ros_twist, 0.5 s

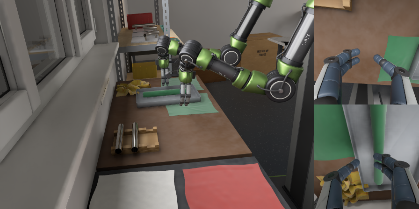R 569 -392 872, 0 0 -100, 1 100 0, 32, tips 0 -25 145, 12 24 147, -12 24 146. L 522 6 911, 12 0 -99, 0 -100 0, 31, tips 0 25 145, 12 -24 146, -12 -24 146. Base. Camera 669 1107 1370, -3 -92 -39, -100 6 -7

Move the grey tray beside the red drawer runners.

right_twist: {linear: {x: 0.000, y: -0.029, z: 0.001}, angular: {x: 0.02, y: 0.00, z: 0.00}}
right_gripper: {position: 0.032}
right_thumb: {thumb_x: 0.000, thumb_y: 0.000, thumb_z: 0.000}
right_index: {index_x: 0.000, index_y: 0.000, index_z: 0.000}
right_middle: {middle_x: 0.000, middle_y: 0.000, middle_z: 0.000}
left_twist: {linear: {x: 0.043, y: -0.198, z: -0.037}, angular: {x: 0.00, y: 0.12, z: -0.01}}
left_gripper: {position: 0.032}
left_thumb: {thumb_x: 0.000, thumb_y: 0.000, thumb_z: 0.000}
left_index: {index_x: 0.000, index_y: 0.000, index_z: 0.000}
left_middle: {middle_x: 0.000, middle_y: 0.000, middle_z: 0.000}
cmd_vel: {linear: {x: 0.000, y: 0.000}, angular: {z: 0.000}}
